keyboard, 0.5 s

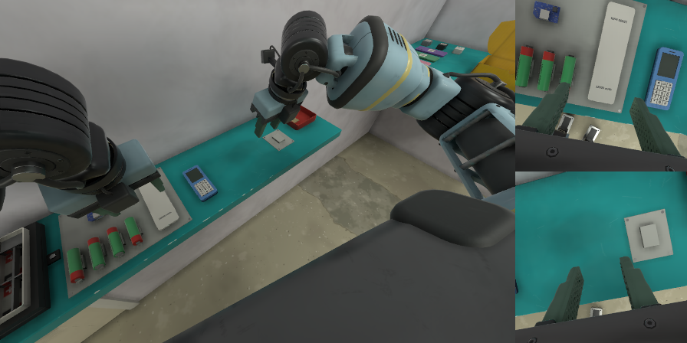R 24 295 380, -22 93 28, 78 0 63, 43. L -219 287 171, -19 95 25, 78 -1 62, 70. Camera 403, 0 78 63, 100 0 0

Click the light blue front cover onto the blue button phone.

L> s1
